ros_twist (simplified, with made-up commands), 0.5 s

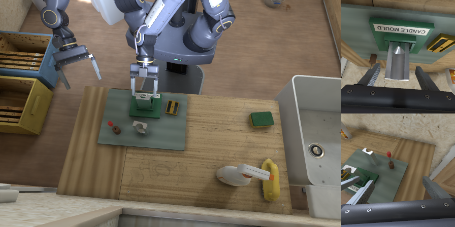R 496 -239 986, 60 44 -67, 59 -81 0, 110. L 443 -26 893, 72 12 -69, -17 99 0, 80. Base. Camera 791 171 1647, -36 -8 -93, -25 97 1

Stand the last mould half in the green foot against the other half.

right_twist: {linear: {x: 0.000, y: 0.000, z: 0.001}, angular: {x: 0.00, y: 0.00, z: 0.00}}
right_gripper: {position: 0.110}
left_twist: {linear: {x: -0.026, y: -0.002, z: 0.080}, angular: {x: 0.51, y: 0.13, z: -0.54}}
left_gripper: {position: 0.080}
cmd_vel: {linear: {x: 0.000, y: 0.000}, angular: {z: 0.000}}
